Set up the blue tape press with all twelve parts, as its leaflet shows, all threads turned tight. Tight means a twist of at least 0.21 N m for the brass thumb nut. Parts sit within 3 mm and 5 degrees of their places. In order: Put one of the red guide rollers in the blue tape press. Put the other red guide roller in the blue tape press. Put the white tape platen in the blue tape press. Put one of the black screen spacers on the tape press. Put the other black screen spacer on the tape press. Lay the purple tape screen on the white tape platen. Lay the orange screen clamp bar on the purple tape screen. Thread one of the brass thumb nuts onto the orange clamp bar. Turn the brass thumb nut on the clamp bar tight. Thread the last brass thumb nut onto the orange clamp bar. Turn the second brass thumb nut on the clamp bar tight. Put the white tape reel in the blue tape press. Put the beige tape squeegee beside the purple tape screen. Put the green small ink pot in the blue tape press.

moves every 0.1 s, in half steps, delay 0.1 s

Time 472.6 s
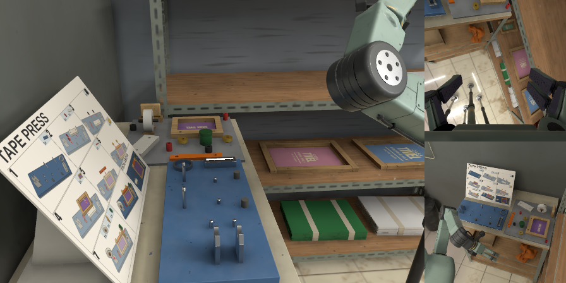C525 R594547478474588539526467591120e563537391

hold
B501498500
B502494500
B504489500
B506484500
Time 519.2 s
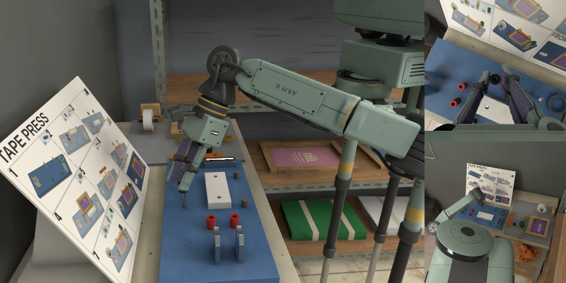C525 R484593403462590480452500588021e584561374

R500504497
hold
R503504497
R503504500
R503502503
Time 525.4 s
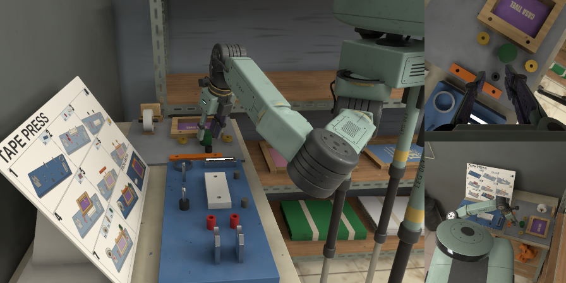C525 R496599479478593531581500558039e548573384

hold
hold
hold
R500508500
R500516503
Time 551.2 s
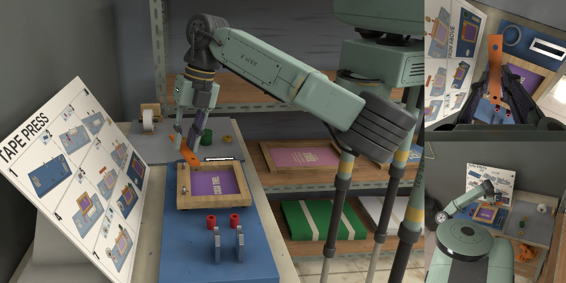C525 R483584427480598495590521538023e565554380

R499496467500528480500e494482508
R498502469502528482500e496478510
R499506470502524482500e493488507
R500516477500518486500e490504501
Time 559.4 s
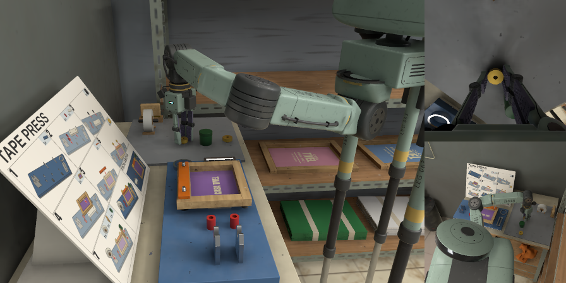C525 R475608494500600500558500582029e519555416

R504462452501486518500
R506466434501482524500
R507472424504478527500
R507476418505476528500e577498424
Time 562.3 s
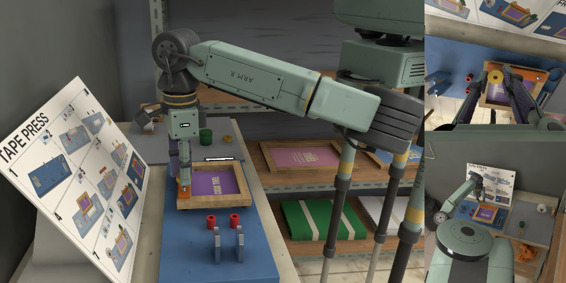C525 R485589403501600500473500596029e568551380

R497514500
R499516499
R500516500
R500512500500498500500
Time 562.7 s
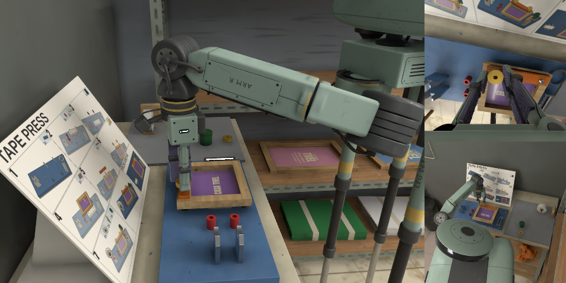C525 R484593403501600500473500596029e568553379

hold
hold
R500502500500516500500
R500502500500536503500
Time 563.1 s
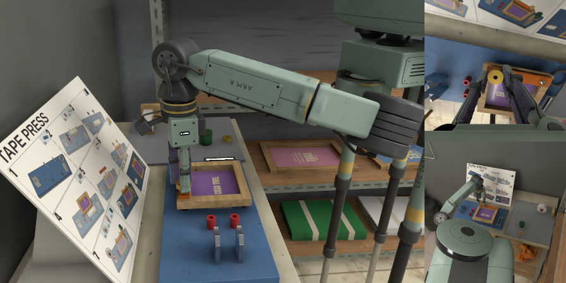C525 R484593403501600500473500596029e568553379

R499502501501564501500e507490502
R499502501500586500500
R500502500500596500500
R500502500500602500500e500498500
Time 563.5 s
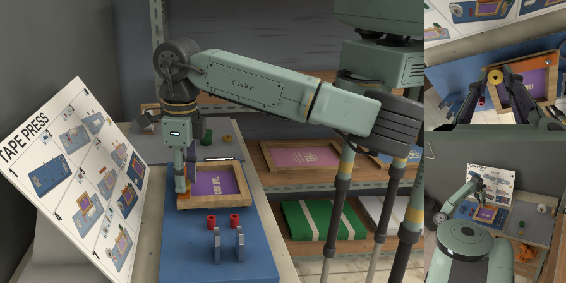C525 R484593403500600500525500597029e569553379

R500502500500600500500
R500502500500598500500e496508498
R499502499500602500500e504492502
R499502499499600501500
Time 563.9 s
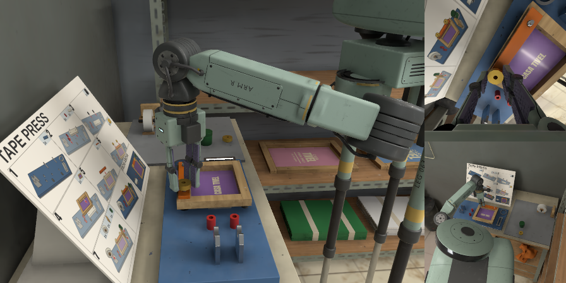C525 R484593404500600500585500552029e568554379

R499502499499600501500
R499502499500598500500e501494501
R499502499499600501500e507488502
R497502497499600501500
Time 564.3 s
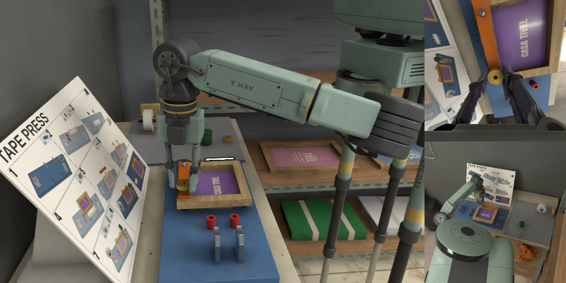C525 R484593404500600500598500479029e569553379

R497502497500600500500e500502500
R497502497499600501500e504492502
R497502497499600501500
R497502497499600501500
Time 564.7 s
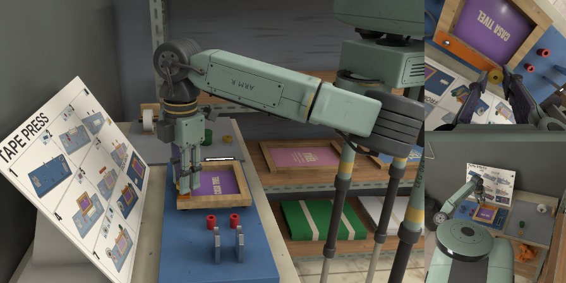C525 R485593404500600500557500418029e569553379

R497502497499600501500
R496502498499592501500
R496502498499558501500
hold
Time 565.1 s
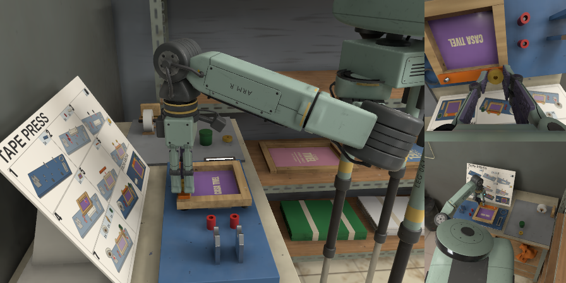C525 R485593404500600500490500400029e568557378

hold
hold
R496502498499500501511
hold
hold
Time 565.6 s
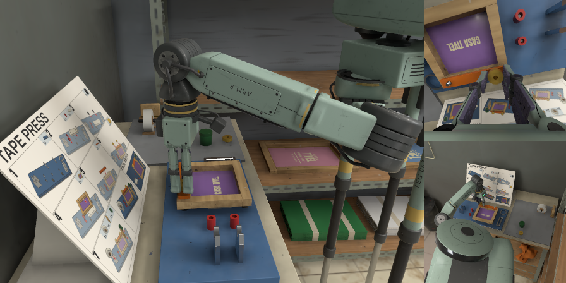C525 R485593404500600500486500401029e567558378

hold
R500498500
hold
R500500500500474500500
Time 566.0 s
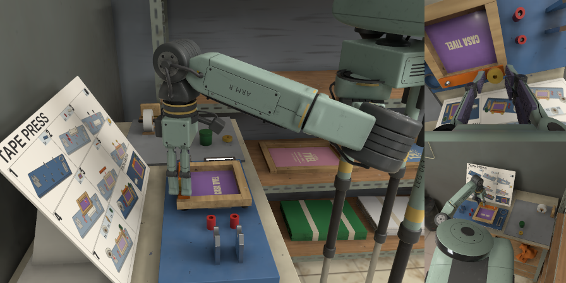C525 R484594403500600500486500401040e567558378

R501500501500430500500
R501500501501400501500
R501500501501392501500
R500500500500394500500
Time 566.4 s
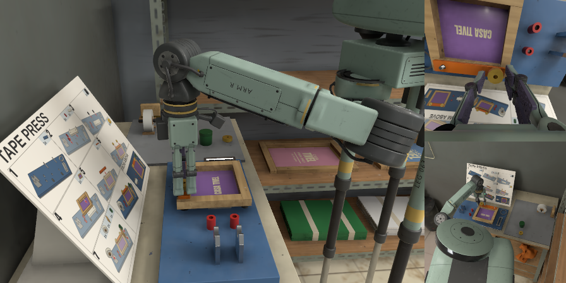C525 R484594404499600500531500405040e568555379

R500500500501390499500e508466509
R500498500501392501500
R501498499501392501500
R501500499500392500500
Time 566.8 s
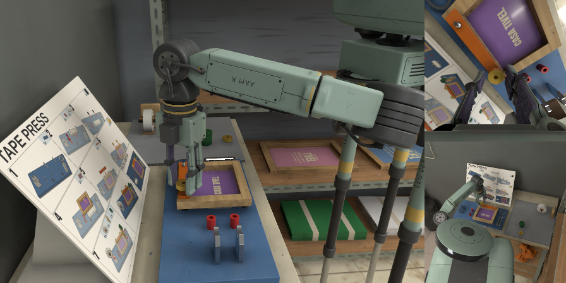C525 R484594404500600500591500459040e570548380

R500500500500390500500e504480507
R500500500500390500500e501496501
R500500500501392501500
R499500501501390501500e499504499
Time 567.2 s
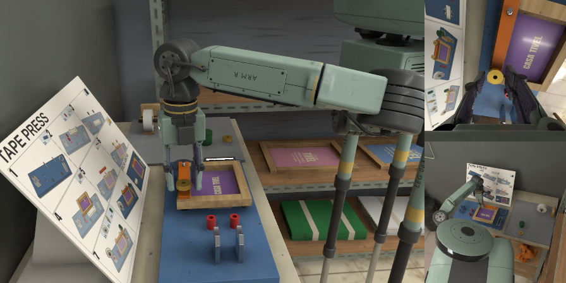C525 R485594404500600499592500539040e571545381

R500500500500394500500
R499502499500394500500e499504499
R500500500500390500500e499504499
R500500500501390501500e500502500
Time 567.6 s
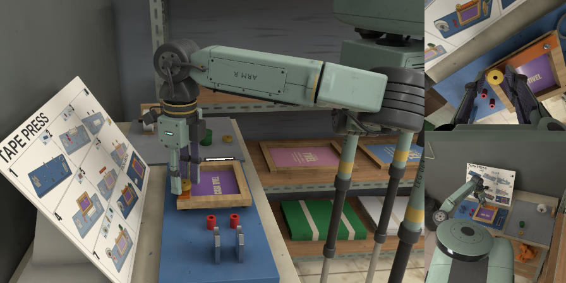C525 R484594404500600500534501594040e571544382

R500498500500394500500e500502500
R500500500500390500500
R500500500500390500500e499502499
R501500499500392500500
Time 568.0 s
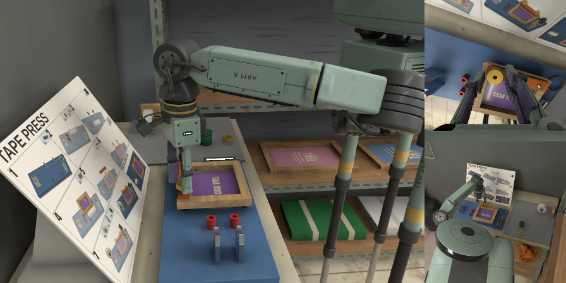C525 R484594404500600500453500588040e571544382

R500502500501390501500e500506497
R501500501501390501500e501504499
R500500500501392499500e500500500
R500498500501390499500e497500500
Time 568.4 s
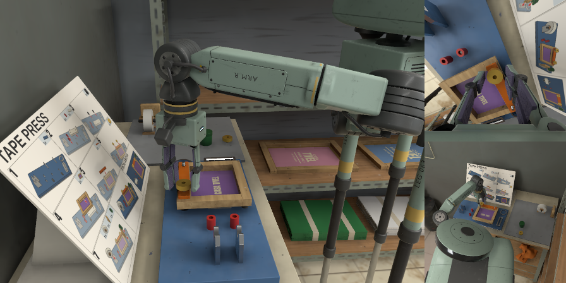C525 R484594404499600500403499525040e572544381

R500500500500394500500
R500500500500392500500e504488504
R500500500500390500500e500500500
R500500500500418500500
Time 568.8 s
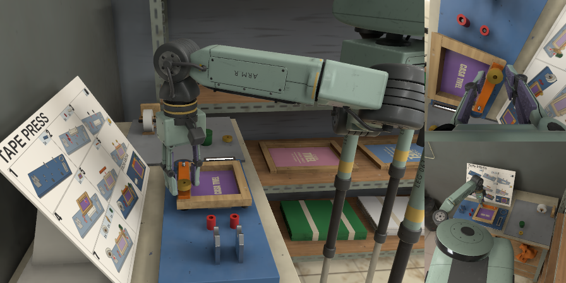C525 R484594404500600500417500445040e572543382

R500500500500462500500
hold
hold
R500500500500500500480
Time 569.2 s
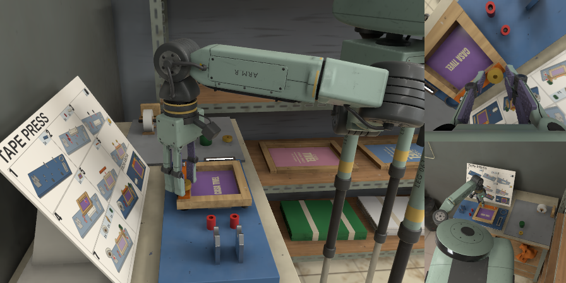C525 R484594404500600500443500418040e572542382

R500500500
hold
hold
hold
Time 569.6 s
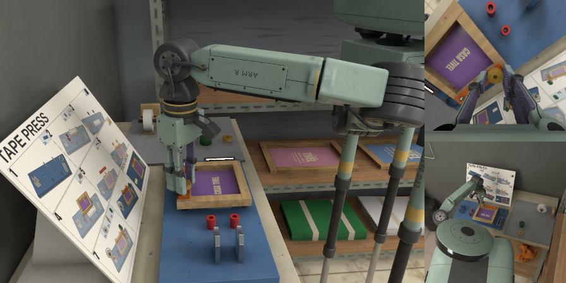C525 R484594404500600500443500418030e572542382

hold
R499500499500524500500
R499500499500568500500
R499500499500600500500e493536487
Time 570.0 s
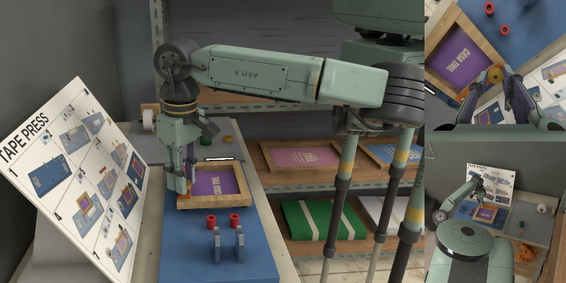C525 R484594404500600500437500422029e572542382

R499500499500610500500
R499500499500610500500
R499500499500610500500
R499500499499612501500
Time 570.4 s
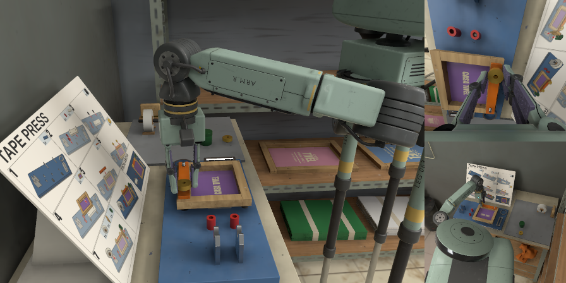C525 R485594404500600500401500488029e570549380

R497500500499608501500
R497500500500608500500e497502500
R497500500500610500500
R497500500500612500500e501494501
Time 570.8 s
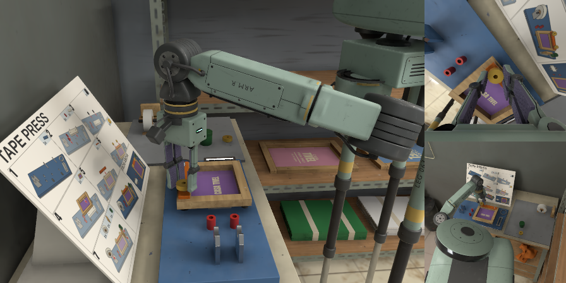C525 R485594404500600500424500565029e569553379

R497500500500610500500e500492503
R497500500499612501500
R499500501499612501500e500500500
R499500501500610500500e501494501
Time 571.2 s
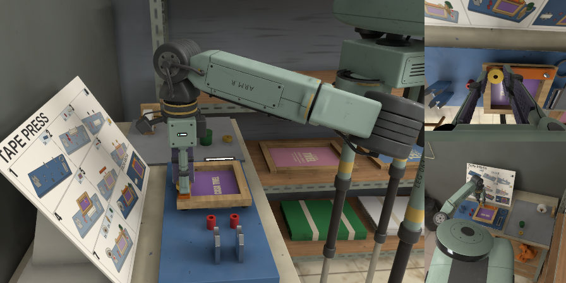C525 R485594403500600500498500600029e569554379

R499500501500612500500
R499500501500610500500e501496501
R499500501500610500500
R500500503500608500500e496508498
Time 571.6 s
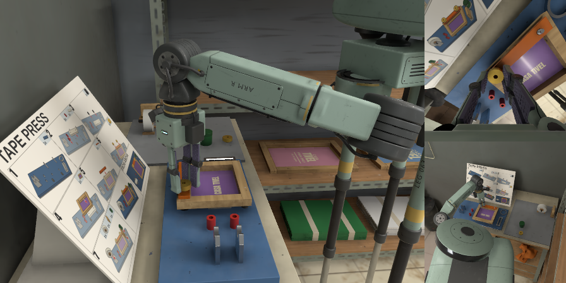C525 R484594403500600500573500568029e569553379

R500500503500608500500e503496500
R500500503500610500500e503496500
R500500503500610500500
R501500501500610500500e503498500
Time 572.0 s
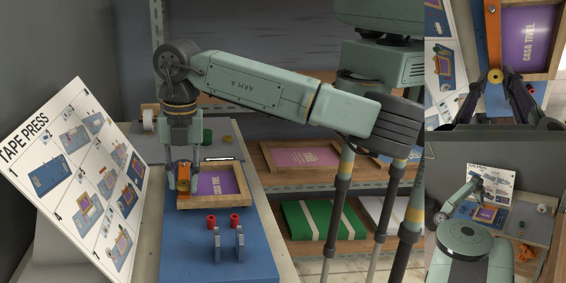C525 R484594403500600500600500493029e569553379

R501500501500608500500
R501500501500610500500e503498500
R500500500500610500500e504490502
R500500500500608500500
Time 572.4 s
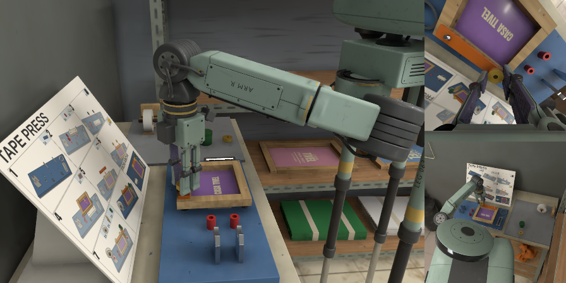C525 R484594404500600500562500421029e569553379

R500500500500612500500
R500500500500584500500
R500500500500540500500
hold
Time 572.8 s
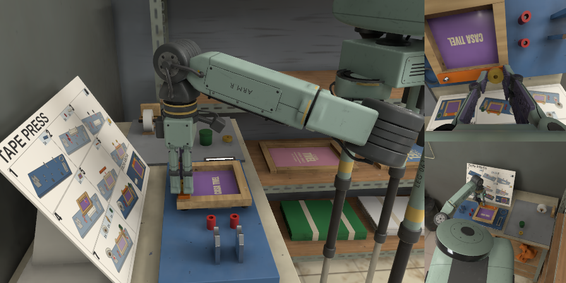C525 R484594404500600500491500400029e568556378

hold
R500500500500500500510
hold
hold
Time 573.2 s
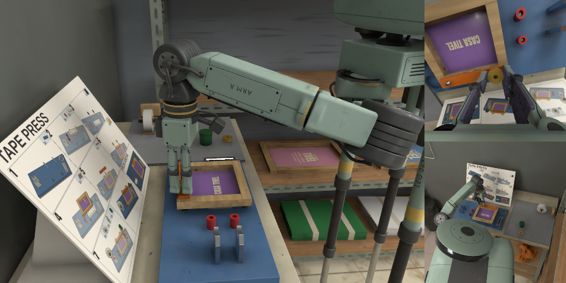C525 R484594404500600500486500401029e568556378

hold
R500500500500492500500
R500500500500452500500
R500500500500412500500
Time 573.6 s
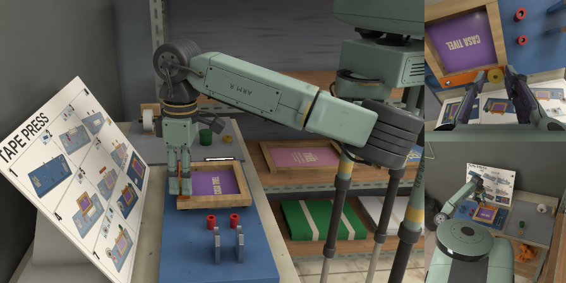C525 R484594404500600500489500401039e568556378

R500500500500396500500
R500500500500394500500e510470507
R500500500500392500500
R500500500500392500500
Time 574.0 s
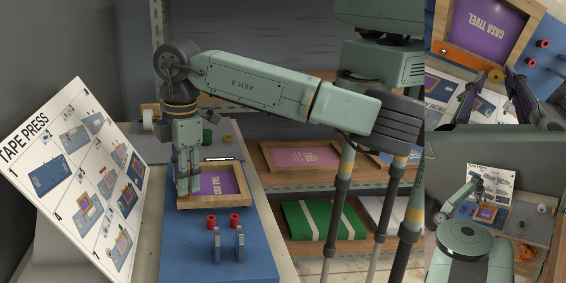C525 R484594404500600500559500419039e569551379

R500500500501390501500
R500500500501392501500
R500500500500390500500e503490503
R500498500500392500500
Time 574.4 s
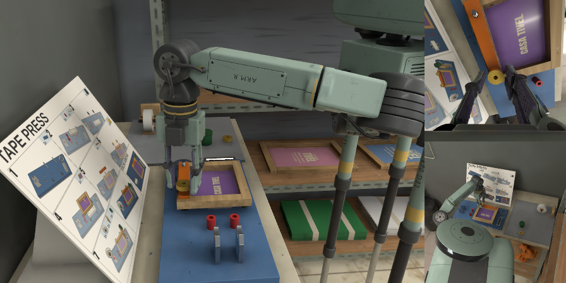C525 R484594404500600500599500489039e571545381

R500500500500390500500e499506499
R500500500500390500500
R500502500501390501500e499504499
R500498500501394501500e500504497
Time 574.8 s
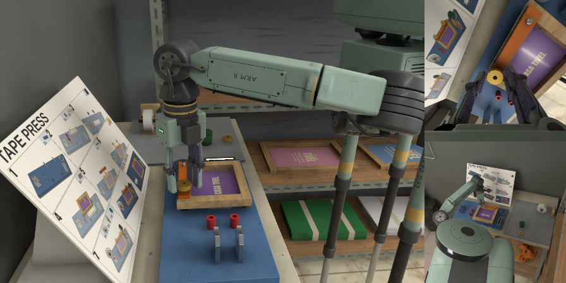C525 R484594404500600500575500566039e571544382

R500500500500392500500e501498501
R500500500500392500500e500502500
R500500500500390500500
R500500500500390500500e499504499
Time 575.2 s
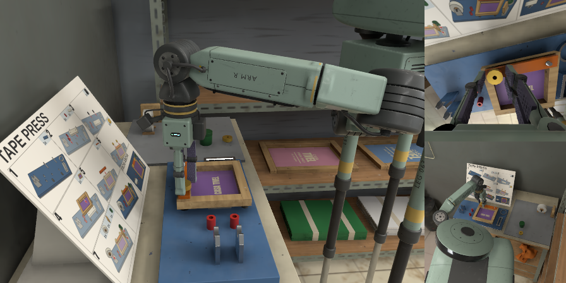C525 R484594404500600500503500600039e571545382

R500500500500390500500
R500502500501390501500e500504497
R500498500500392500500e500506497
R500500500501392499500e501498501
